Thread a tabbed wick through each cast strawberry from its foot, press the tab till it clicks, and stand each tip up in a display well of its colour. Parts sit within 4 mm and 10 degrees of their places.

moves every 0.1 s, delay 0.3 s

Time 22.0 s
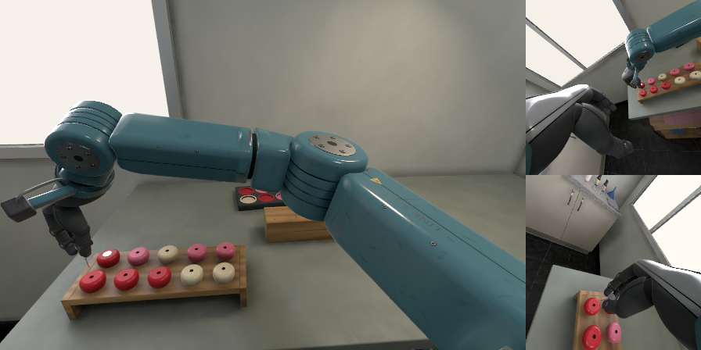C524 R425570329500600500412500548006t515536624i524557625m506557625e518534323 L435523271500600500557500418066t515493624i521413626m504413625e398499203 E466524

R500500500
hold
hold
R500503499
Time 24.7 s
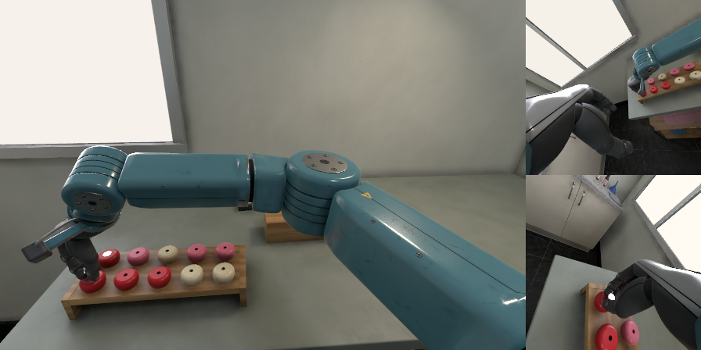C524 R424584330500600500413500549006t515536624i524557625m506558625e518540324 L435523271500600500557500418066t515493624i521413626m504413625e398499203 E466524

R500499500t500483500i500516500m500516500
hold
hold
hold
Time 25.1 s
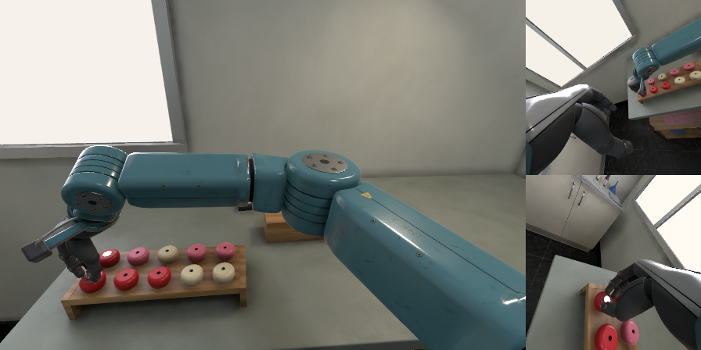C524 R424584330500600500413500549021t515529624i524565625m506566625e518540324 L435523271500600500557500418066t515493624i521413626m504413625e398499203 E466524

hold
hold
hold
R496499503
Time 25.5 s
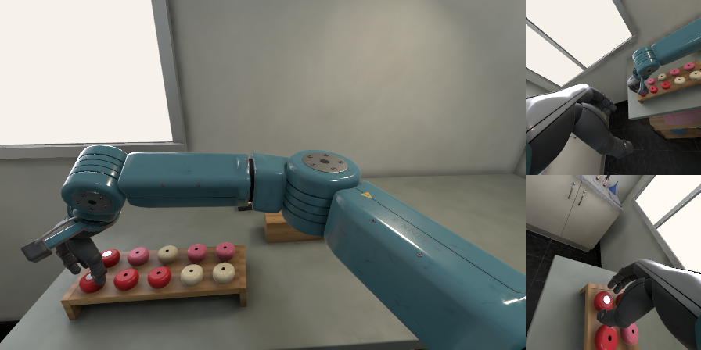C524 R424584330500600500413500549045t515517624i524577625m506577625e518540324 L435523271500600500557500418066t515493624i521413626m504413625e398499203 E466524

R492497505
R488498506
R486499508
R488501507
R491502505
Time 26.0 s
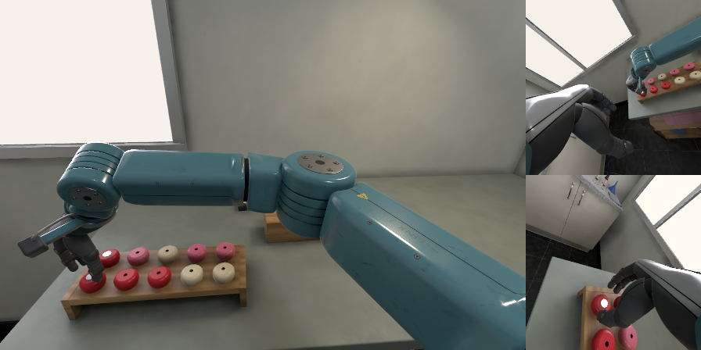C524 R421583331500600500413500549045t515516624i524577625m506577625e516540323 L435523271500600500557500418066t515493624i521413626m504413625e398499203 E466524

R495505503
R499509501
R500515500
R500523500
